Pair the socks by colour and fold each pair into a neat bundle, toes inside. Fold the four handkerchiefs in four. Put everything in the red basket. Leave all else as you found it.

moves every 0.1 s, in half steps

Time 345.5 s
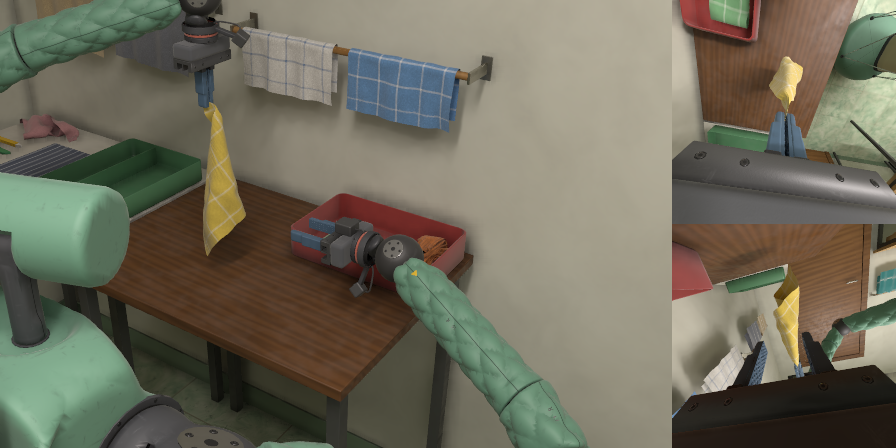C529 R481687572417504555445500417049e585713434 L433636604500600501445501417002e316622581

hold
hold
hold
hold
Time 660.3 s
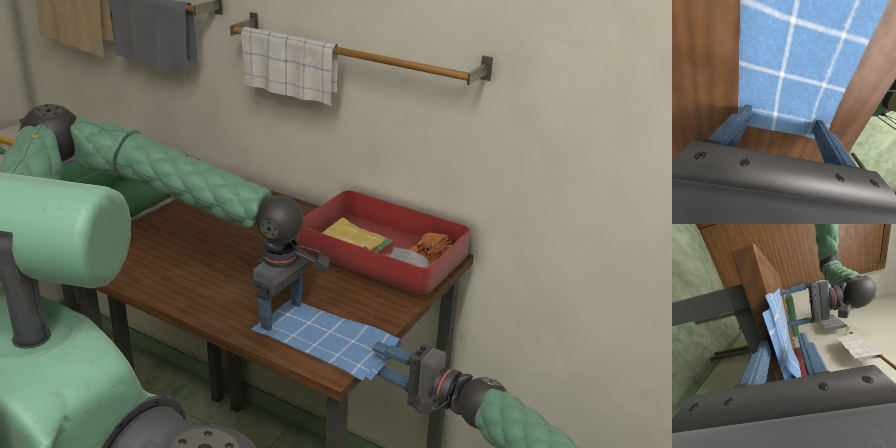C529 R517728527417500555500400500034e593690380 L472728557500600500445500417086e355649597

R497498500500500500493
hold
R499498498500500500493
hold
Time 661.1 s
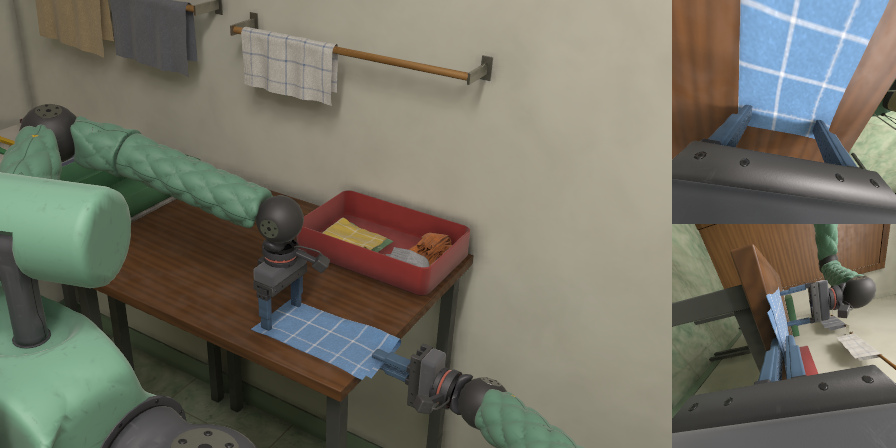C529 R517728527416500555500400500007e593690380 L472728557500600500445500417086e355649597

R497496500499500498497
hold
hold
hold
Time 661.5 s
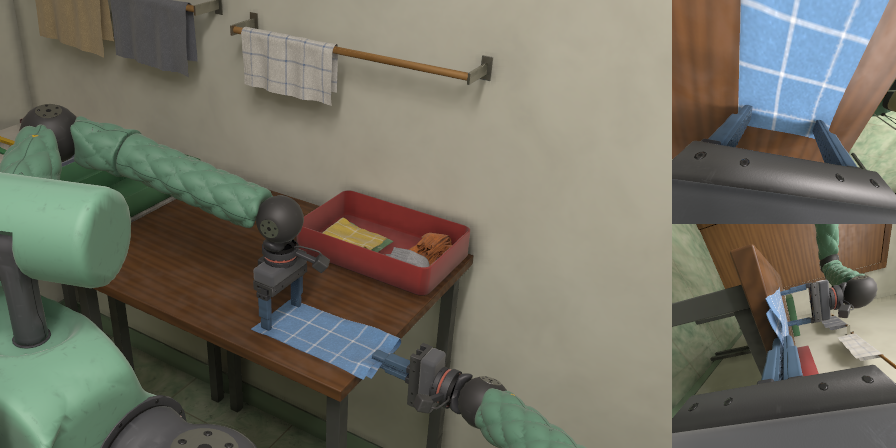C529 R517728527417501555500400501002e593690380 L472728557500600500445500417086e355649597

R499498498502500499497
hold
hold
R497496500500500500504
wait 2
R498498501
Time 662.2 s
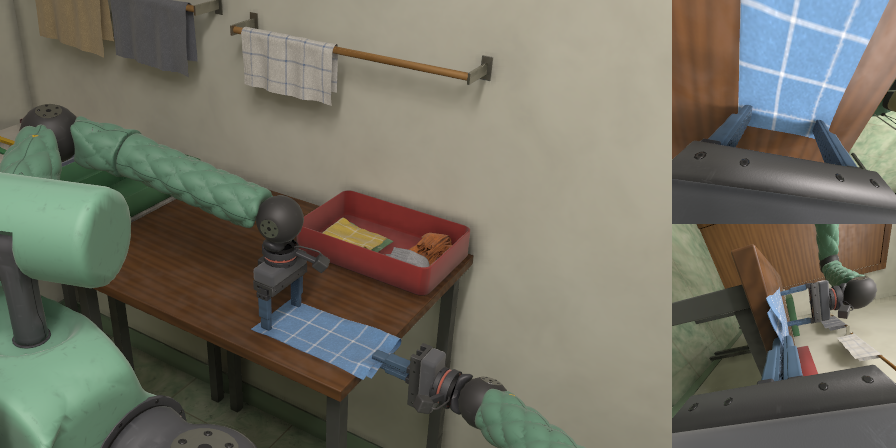C529 R517728527417500555499400500002e593690380 L472728557500600500445500417086e355649597

hold
hold
hold
L497488500
L499474498
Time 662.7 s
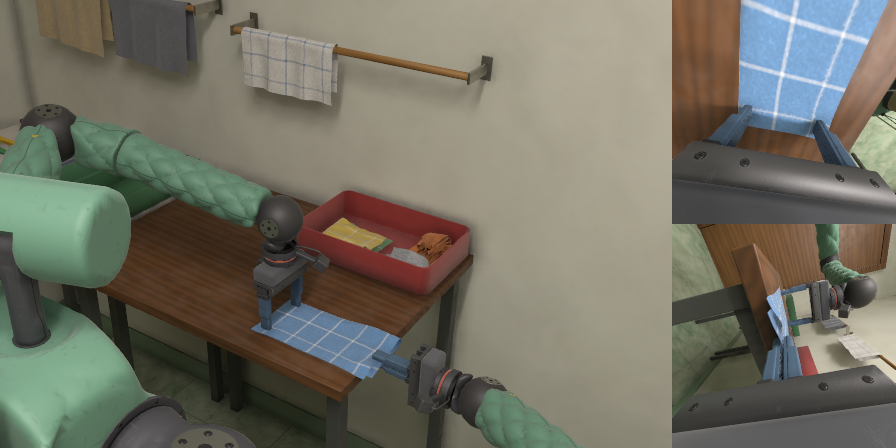C529 R517728527417500555499400500002e593690380 L472728558500600500445500417086e355649597

L502462496
L505460494
L518466487
L533474481e548490498
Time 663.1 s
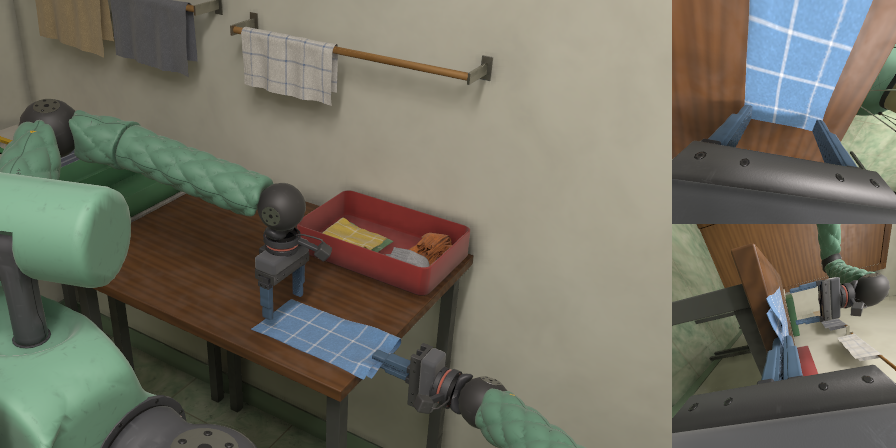C529 R517728527417501555499400500002e593690380 L474721556500600500445500417086e356646597

L549478472e564486496
L558480468e573486494
L560484464e577494494
L562488463e579496493
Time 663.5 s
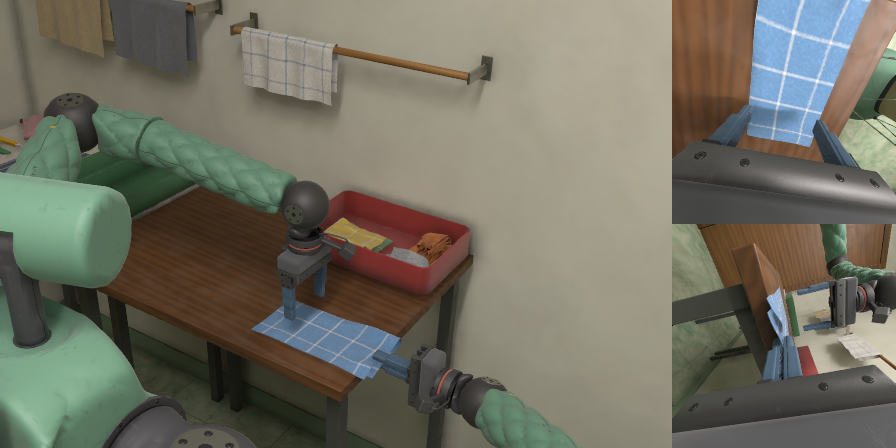C529 R517728527416500555499400500002e593690380 L486717550500600500445500417086e370642595

L559494465
L557494466
L559498462
L561498461e580504484
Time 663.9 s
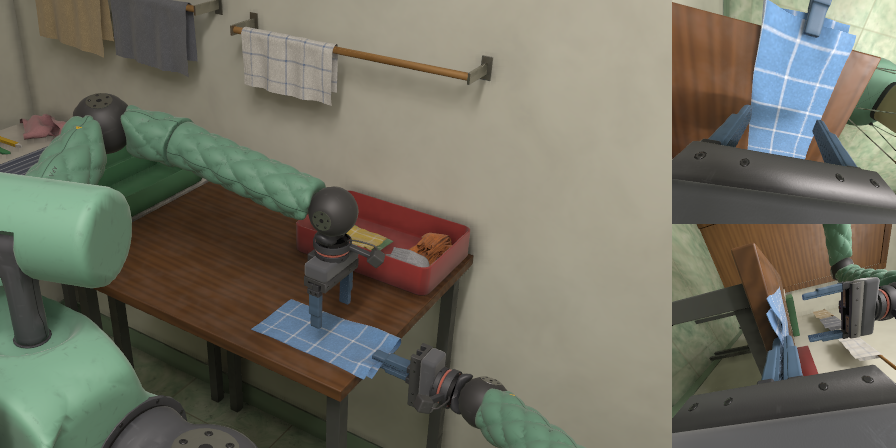C529 R517728527416500555499400500002e593690380 L497717544499600500445500417086e384642593

L561498461e580504481
L556498465e573506482
L540500474e552508487
L526502481
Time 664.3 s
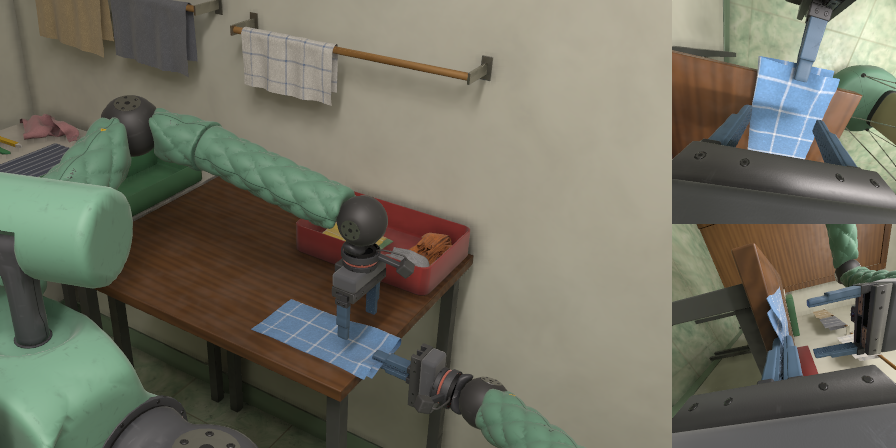C529 R517728527416500555499400500002e593690380 L510717536499600500445500417086e397641589

L511512492
L500522497
L497518500
hold
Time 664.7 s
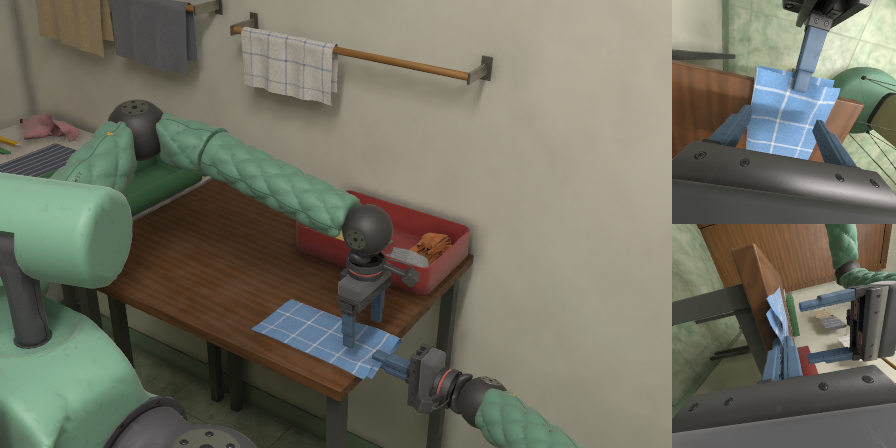C529 R517728527417501555499400500002e593690380 L512720535500600500445500417086e400643589

hold
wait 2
L497498500
L497500500
L497502500
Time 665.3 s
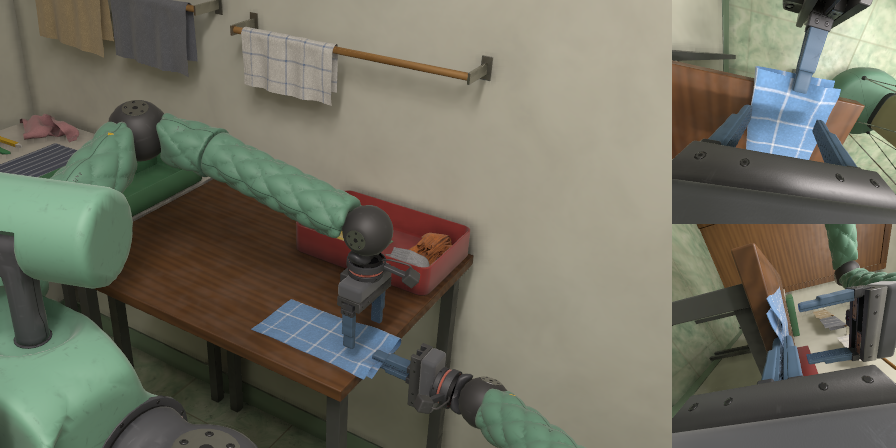C529 R517728527417500555499400500002e593690380 L512721535500600500445500417086e400643589

L497506500
L497508500
L497510500
L499508498
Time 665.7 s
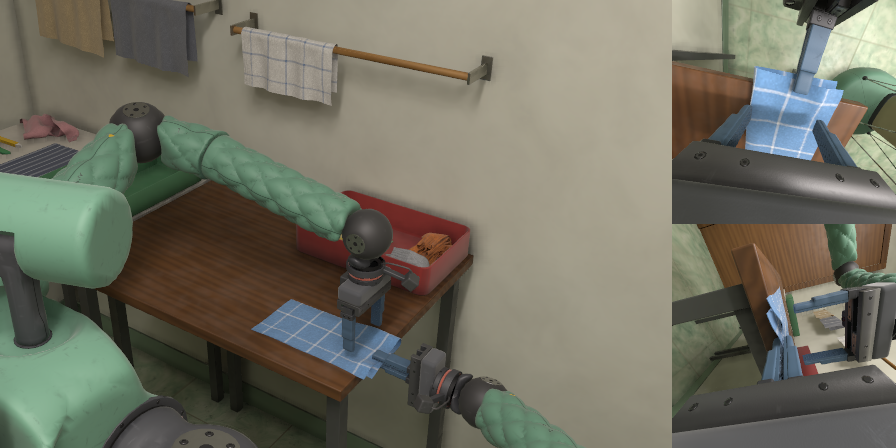C529 R517728527417500555499400500002e593690380 L512723535500600500445500417086e400645590

L499508498
L497508500
L497510500
L497510500
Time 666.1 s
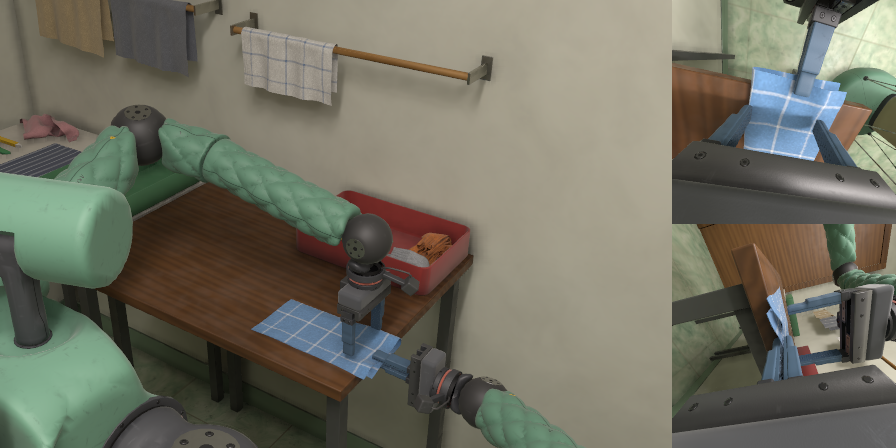C529 R517728527417500555499400500002e593690380 L512725535500600500445500417086e401646590

L497510500
L497508500e509508499
Re501500509 L497508500
L497508500
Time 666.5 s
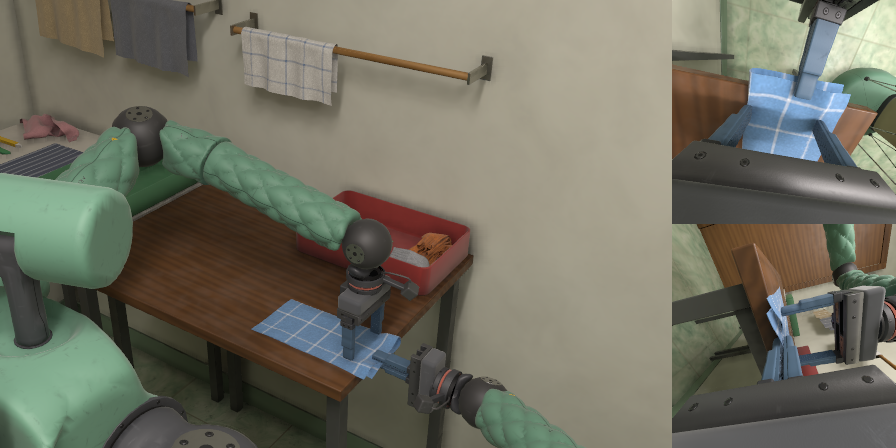C529 R517728527417500555499400500002e593690380 L512728535500600500445500417086e401647590

L497508500
L497506500
L497498500
hold
hold
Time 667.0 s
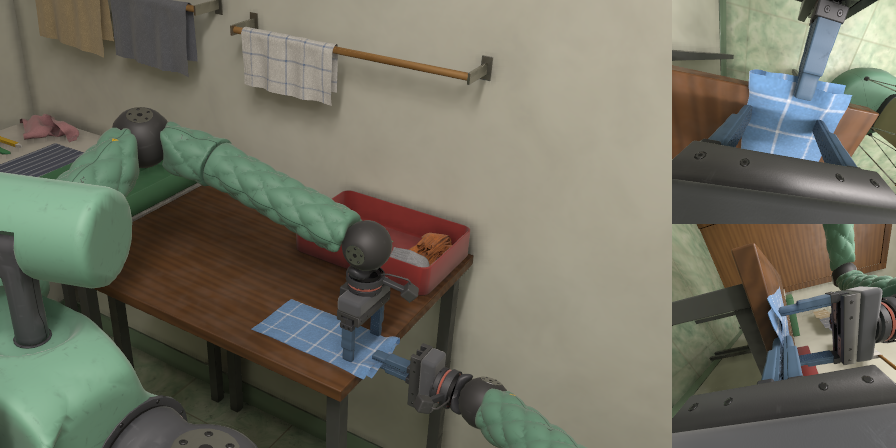C529 R517728527416500555499400500002e593689380 L512729535500600500445500417086e401647590

hold
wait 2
L499486498
L499476498
L498466501
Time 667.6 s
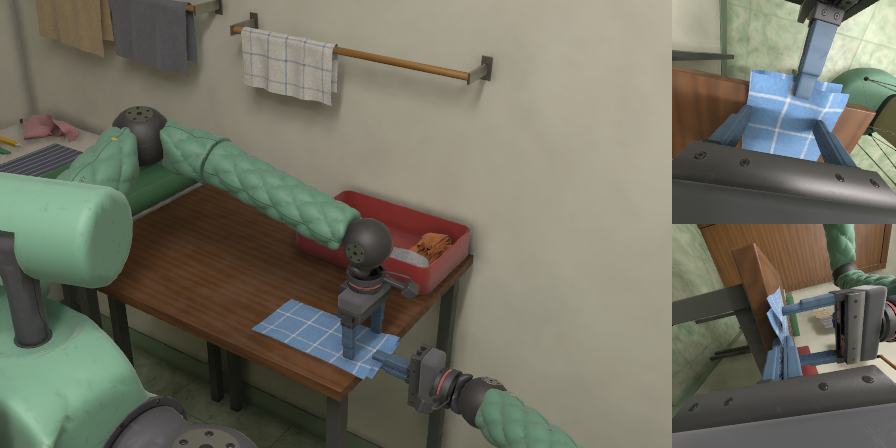C529 R517728527417500555499400500002e593689380 L512727535500600500445500417086e401646590

L494466502
L486472508
L473478514
L463484524e465498510
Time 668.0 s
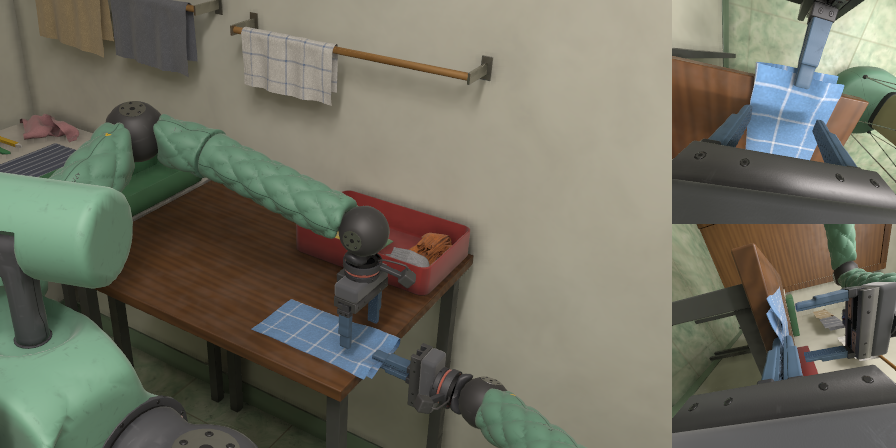C529 R517728527417500555499400500002e593689380 L509721536500600500445500417086e397644590

L454488528e455498513
L454492528
L454496528
L454498528
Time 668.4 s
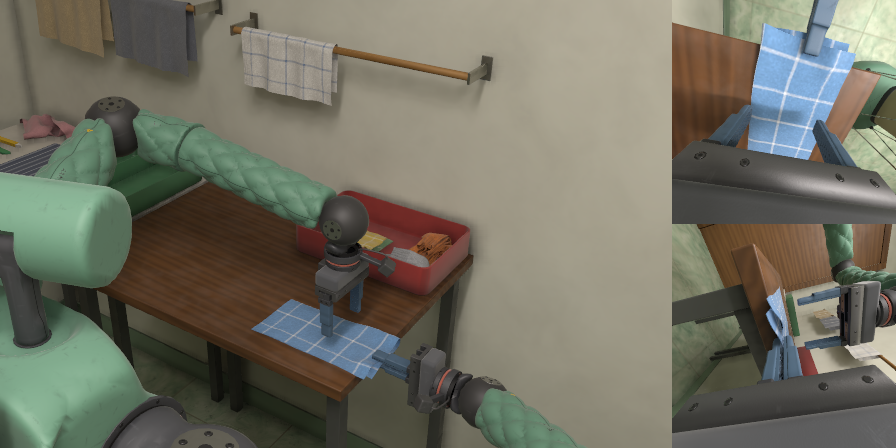C529 R517728527417501555499400500002e593689380 L502720542500600500445500417086e387643593

L456500527
L464500521
L475504513e484506505
L487512507
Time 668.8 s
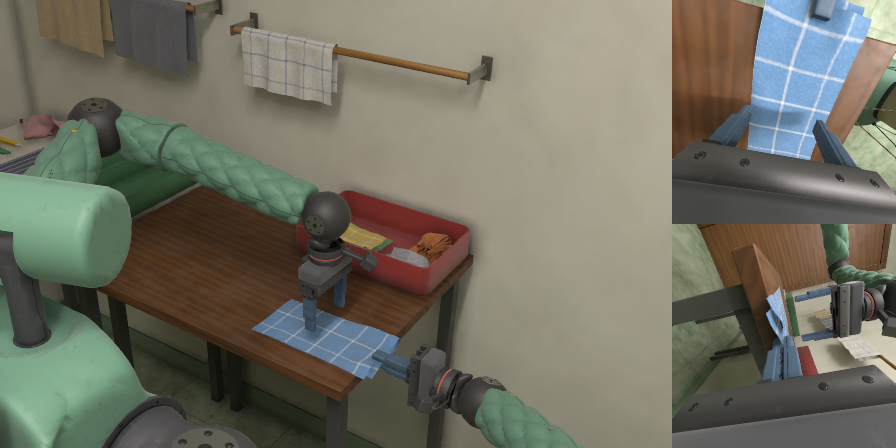C529 R517728527417501555499400500002e593689380 L493721547500600500445500417086e379644595

L494516502
L497514500
hold
hold
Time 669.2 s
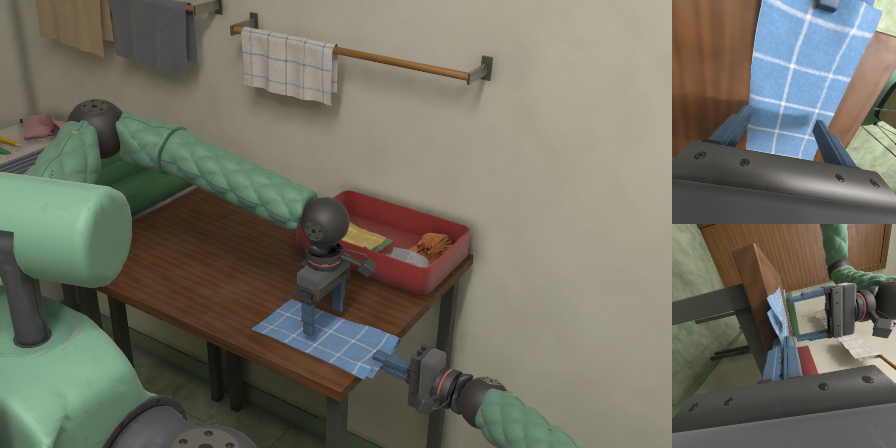C529 R517728527416500555499400500002e593689380 L493724547500600500445500417086e378645595

hold
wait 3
L497500500
L497504500
L497506500
